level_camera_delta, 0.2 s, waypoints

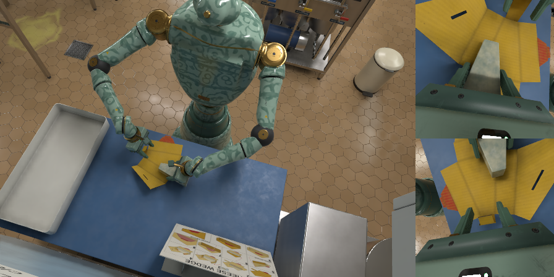R -192 1240 533, 39 91 -13, -34 1 -94, 52. L -77 1268 444, -54 82 19, 33 0 95, 64. Base. Camera 1292, 6 90 44, 100 -7 0

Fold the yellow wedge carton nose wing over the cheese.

R496476501495500488500 L500502500499500500493
